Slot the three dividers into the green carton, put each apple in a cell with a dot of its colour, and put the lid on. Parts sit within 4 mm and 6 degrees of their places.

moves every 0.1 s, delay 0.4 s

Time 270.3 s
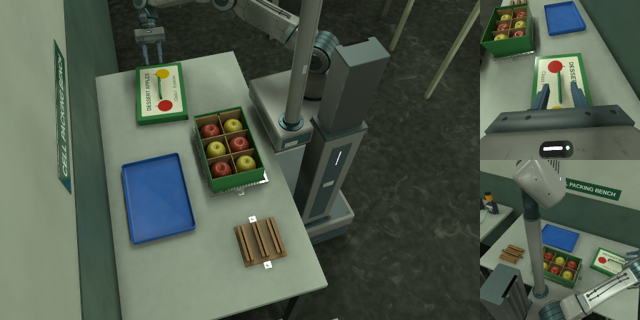C556 R419768545510567426401500486042e491702560

R500499500500500500500
hold
R500500500
hold
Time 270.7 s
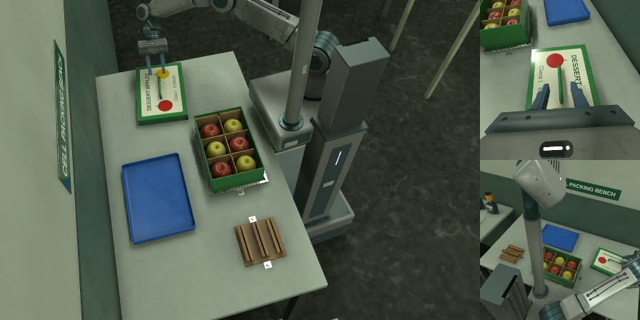C556 R420778543510569428401500486042e490702559

hold
R502508492
R503516485
R503519483
R503518485
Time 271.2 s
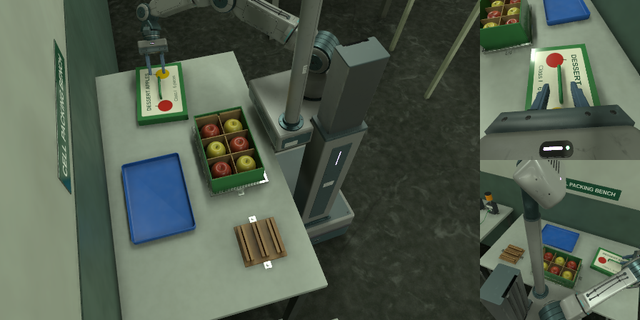C556 R420777543510569428401500486042e490703559

R503517486
R502515487
R501511490
R501507494
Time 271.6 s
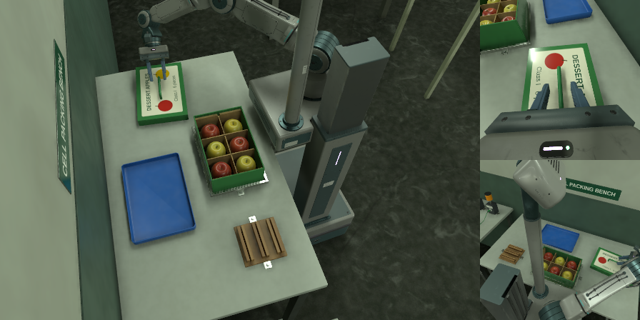C556 R420783538510569428401500486042e490703558

hold
hold
R501500500500500500460
R501500500500500500460
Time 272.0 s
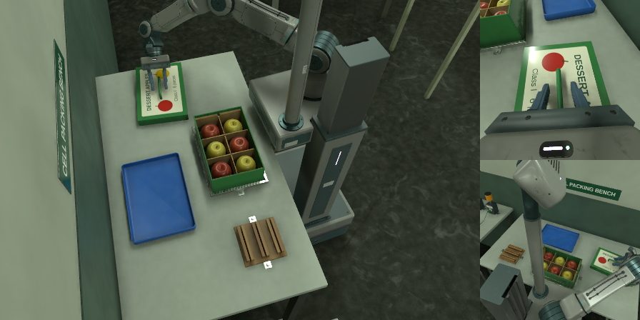C556 R421790533510569428401500486042e488704556

R500499500500500500460
R500499501500500500487
hold
hold
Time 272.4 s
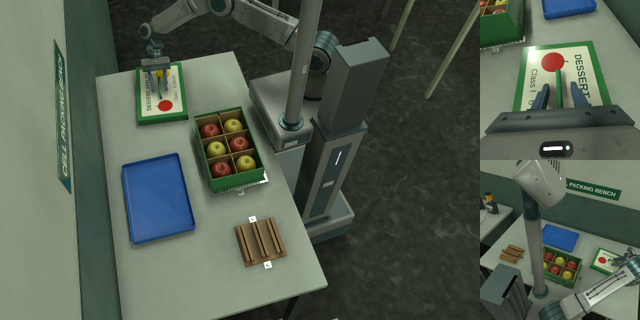C556 R421790532510569428401500486042e488704556

R500500500
hold
hold
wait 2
R500493500
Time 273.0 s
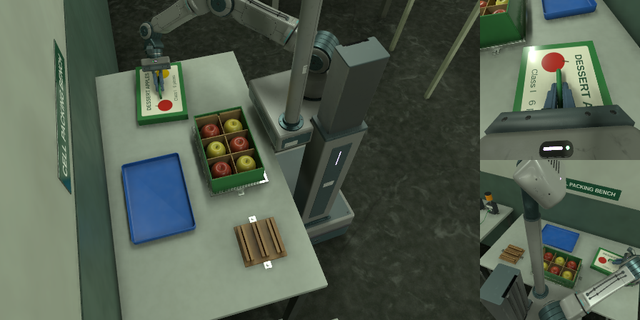C556 R421790532510569428401500486009e488704556

R500485500
R501473500
R501463500
R502459498
R505460494500499500500
R510467488
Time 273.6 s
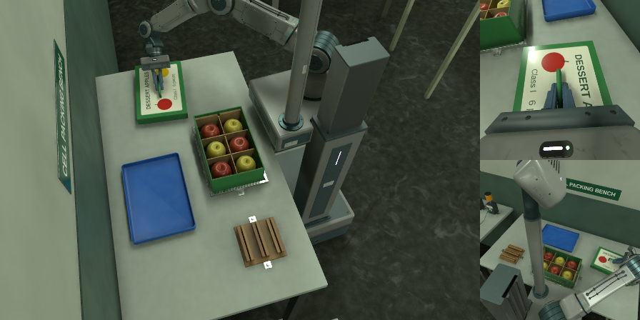C556 R421788532510569428401500486009e489702556

R516475482500499500500
R523484475500498500500
R529491469500497500500
R533496464500497500500
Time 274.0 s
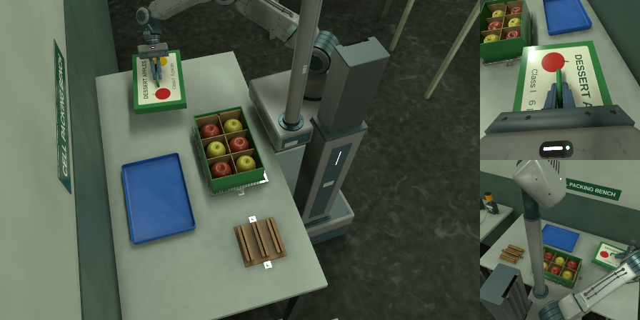C556 R423769530510569429401500485009e494688554

R536499461500497500500
R537501459500497499500
R537501460500497499500
R536501460499497500500
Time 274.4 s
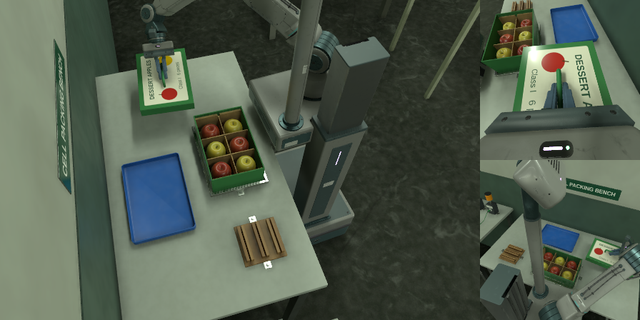C556 R431763520512569429401499483009e499678551

R537501460499497500500
R537501459500497500500
R536501460500497500500
R535501462500497500500
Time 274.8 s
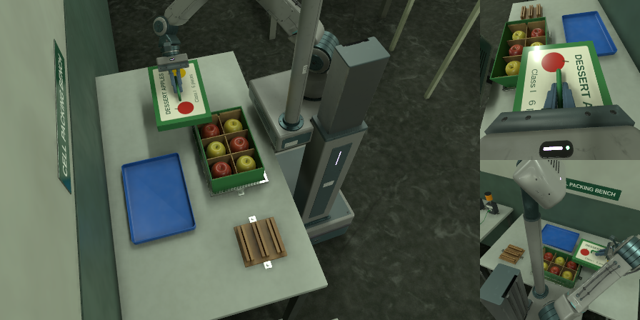C556 R446764502515569429402500479009e505667545

R533501465500497500500
R525501473
R515500483500499499500
R507499493
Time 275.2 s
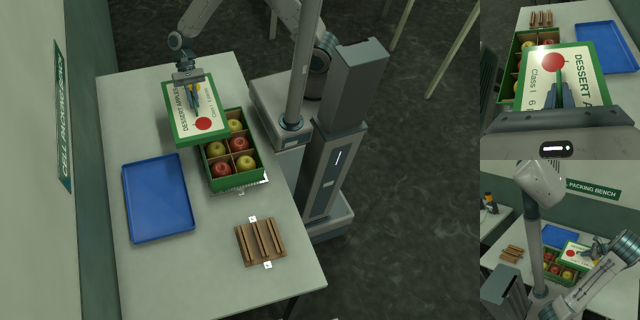C556 R462764484518569430403499475009e510660539

hold
R500500500
hold
hold
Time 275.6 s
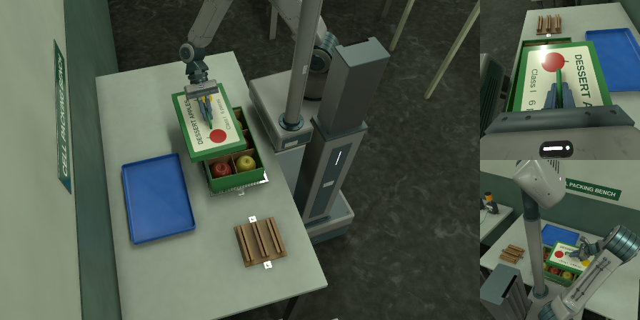C556 R473765471520569430404500472009e512657534

hold
hold
hold
hold
R503500497
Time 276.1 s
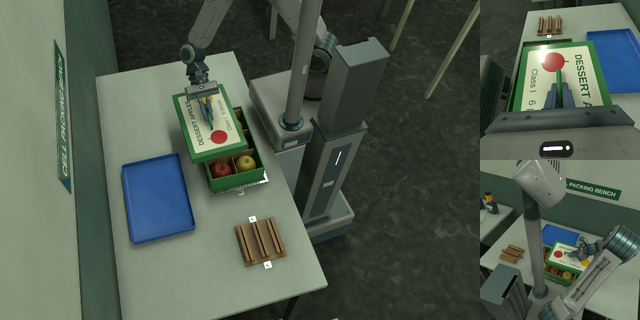C556 R473765471520569430404500472009e512657534

R507500493
R514500486500501501500
R520501480
R523501476500501500500
R524501476500502500500
R521502479
